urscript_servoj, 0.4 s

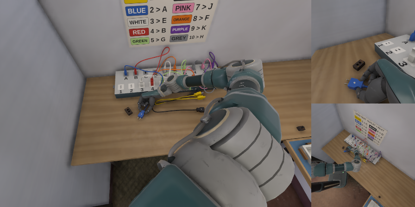R joints 23 67 -62 78 154 -40 -55, 423 -279 15, -21 67 -71, 95 31 1, 7, tips 16 30 123, 16 61 124, 6 43 73, -10 40 65, -22 39 59. Torso joints 786. Base. Head -45 57. Camera 101 -55 694, 38 -38 -84, -71 -71 0
servoj([0.3940, 1.1761, -1.0888, 1.3573, 2.6852, -0.6962, -0.9527])
rq_move(235)
set_thumb([0.016, 0.030, 0.123])
set_index([0.016, 0.061, 0.124])
set_middle([0.006, 0.043, 0.073])
set_ring([-0.010, 0.040, 0.065])
set_little([-0.022, 0.039, 0.059])
set_torso([0.786])
set_base([0.000, 0.000, 0.0000])
set_head([-0.7826, 1.0007])

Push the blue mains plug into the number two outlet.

servoj([0.3870, 1.1747, -1.0788, 1.3562, 2.6763, -0.6968, -0.9496])
rq_move(204)
set_thumb([0.014, 0.022, 0.125])
set_index([0.014, 0.072, 0.125])
set_middle([0.006, 0.043, 0.074])
set_ring([-0.010, 0.040, 0.067])
set_little([-0.022, 0.039, 0.060])
set_base([0.000, 0.000, -0.0002])
